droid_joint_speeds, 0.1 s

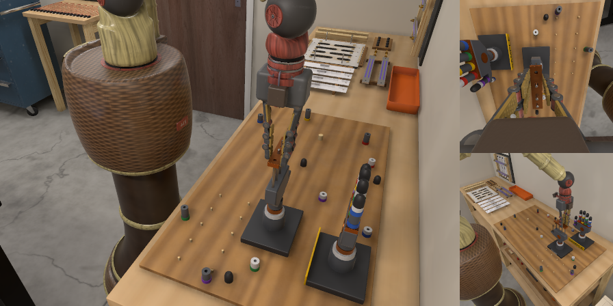R joints 21 20 31 83 0 46 64, 598 -221 268, 0 0 -100, -100 -7 0, 23. Torso joints 416. Base. Camera 783 -794 693, -37 72 -58, 89 46 0

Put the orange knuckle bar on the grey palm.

[0.00, 0.11, 0.06, -0.03, 0.00, -0.14, 0.00, 0.86, 0.000, 0.000, 0.000, 0.00]
